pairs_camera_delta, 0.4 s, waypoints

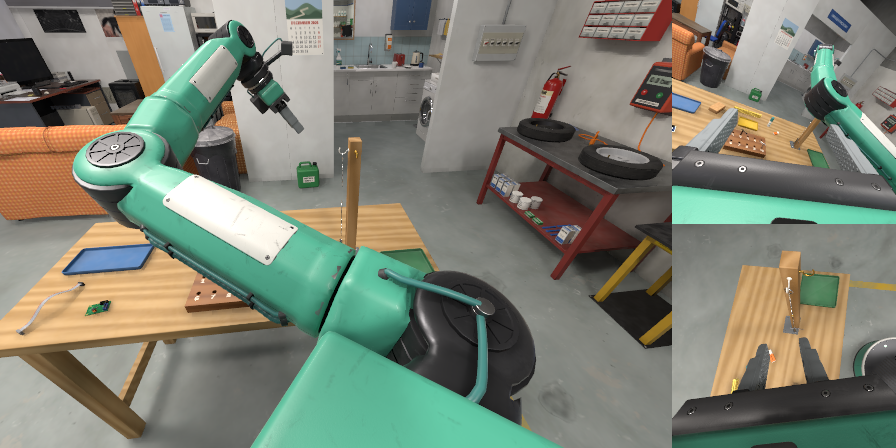R -104 -253 701, 51 51 69, 43 54 -72, 37. L -397 81 164, 9 -53 84, 95 -22 -24, 110. Camera 726, 0 -80 -59

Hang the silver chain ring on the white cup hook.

done
